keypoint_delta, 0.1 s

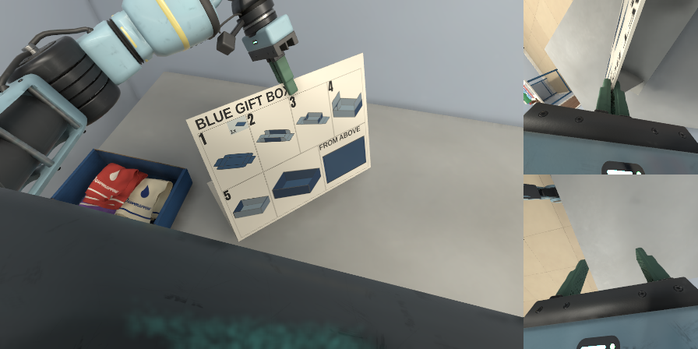R 416 244 187, 1 100 1, 24 -1 97, 81. L 57 303 428, 47 83 -29, -43 51 75, 3. Base. Head 14 55. Camera 615, 0 82 57, 100 0 0

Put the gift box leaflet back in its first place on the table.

R500500500 L514500497496495481488500486 B500500500
